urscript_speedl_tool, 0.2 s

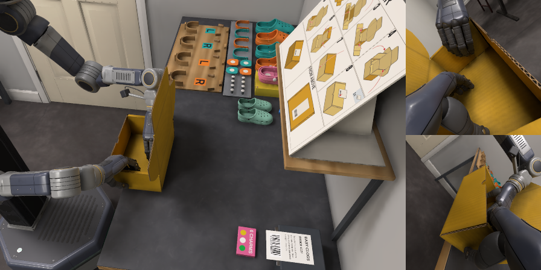R -214 804 552, 44 90 7, 21 -18 96, 22, tips 15 29 123, 21 65 125, 4 66 125, -13 67 122, -27 65 110. L -149 821 697, 6 100 0, 8 0 100, 84, tips 15 -1 125, 20 -97 125, 3 -102 125, -13 -98 121, -28 -98 106. Base. Camera 1618, 2 73 68, 100 -2 0

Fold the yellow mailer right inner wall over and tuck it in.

speedl(in_tool([-0.004, -0.006, -0.007, -0.24, 0.04, 0.13]), a=5) # right
rq_move(237) # right
set_thumb([0.003, 0.008, -0.003]) # right
set_index([0.000, -0.006, -0.002]) # right
set_middle([0.000, -0.005, 0.000]) # right
set_ring([0.000, -0.008, -0.002]) # right
set_little([0.000, -0.007, 0.000]) # right
speedl(in_tool([0.000, 0.000, 0.000, 0.00, 0.00, 0.00]), a=5) # left
rq_move(81) # left
set_thumb([0.000, 0.018, 0.000]) # left
set_index([0.001, -0.005, -0.001]) # left
set_middle([0.000, 0.000, 0.000]) # left
set_ring([0.000, 0.000, 0.000]) # left
set_little([0.000, 0.000, 0.000]) # left
set_base([0.000, 0.000, 0.00])
